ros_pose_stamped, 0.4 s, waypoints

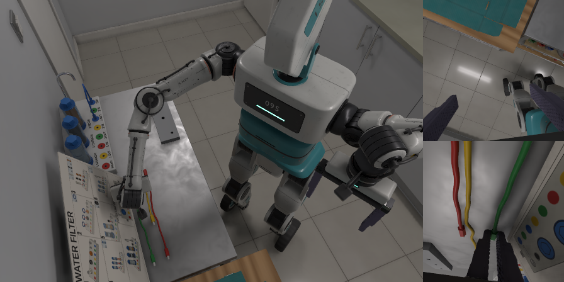R 485 -353 868, -36 -61 -71, 86 -51 0, 11. L 325 297 1228, 0 0 -100, 0 -100 0, 128. Base. Camera 770 267 1962, -46 -36 -81, -63 78 0
right_pose: {position: {x: 0.4850, y: -0.3527, z: 0.8682}, orientation: {x: 0.804, y: 0.455, z: -0.334, w: 0.188}}
right_gripper: {position: 0.0113}
left_pose: {position: {x: 0.3253, y: 0.2966, z: 1.2283}, orientation: {x: -1.000, y: 0.000, z: 0.000, w: 0.000}}
left_gripper: {position: 0.1280}
base: {forward: 0.0000, left: 0.0000, turn_left: 0.000}

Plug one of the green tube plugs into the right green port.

right_pose: {position: {x: 0.4498, y: -0.4154, z: 0.9121}, orientation: {x: 0.856, y: 0.466, z: -0.131, w: 0.178}}
right_gripper: {position: 0.0000}
